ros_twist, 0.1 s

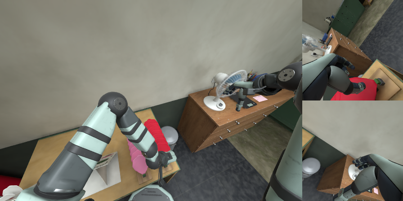R 454 -333 520, 0 0 -100, 100 0 0, 81, tips 13 -10 103, 18 89 104, 3 90 105, -11 90 102. L 302 -95 161, 8 2 -100, -39 92 -1, 26, tips 12 -13 104, 13 -66 105, 5 -37 62, -8 -34 56. Base. Camera 135 1 825, 71 2 -71, 3 -100 0

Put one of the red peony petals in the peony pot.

right_twist: {linear: {x: 0.000, y: 0.000, z: 0.000}, angular: {x: 0.00, y: 0.00, z: 0.00}}
right_gripper: {position: 0.081}
right_thumb: {thumb_x: 0.000, thumb_y: 0.000, thumb_z: 0.000}
right_index: {index_x: 0.000, index_y: 0.000, index_z: 0.000}
right_middle: {middle_x: 0.000, middle_y: 0.000, middle_z: 0.000}
right_ring: {ring_x: 0.000, ring_y: 0.000, ring_z: 0.000}
left_twist: {linear: {x: 0.019, y: 0.016, z: -0.177}, angular: {x: 0.08, y: 0.00, z: -0.09}}
left_gripper: {position: 0.020}
left_thumb: {thumb_x: 0.000, thumb_y: 0.000, thumb_z: 0.000}
left_index: {index_x: 0.000, index_y: 0.000, index_z: 0.000}
left_middle: {middle_x: 0.000, middle_y: 0.000, middle_z: 0.000}
left_ring: {ring_x: 0.000, ring_y: 0.000, ring_z: 0.000}
cmd_vel: {linear: {x: 0.000, y: 0.000}, angular: {z: 0.00}}
